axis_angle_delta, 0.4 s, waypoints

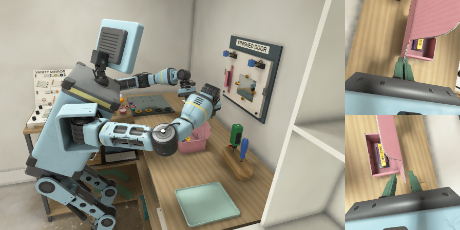R 644 -120 1049, 21 51 -84, 95 10 29, 33. L 631 158 991, 11 -47 -88, -99 -9 -7, 2. Base. Camera 236 -1100 1549, 20 88 -43, 98 -20 4

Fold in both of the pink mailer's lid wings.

right position: 1.4 0.7 -5.6; rotation: -0.20 0.98 -0.06 13.2; gripper: 1.4
left position: -0.1 0.0 -0.2; rotation: 0.94 -0.32 -0.11 0.2; gripper: 0.0
base: 0.0 0.0 0.0
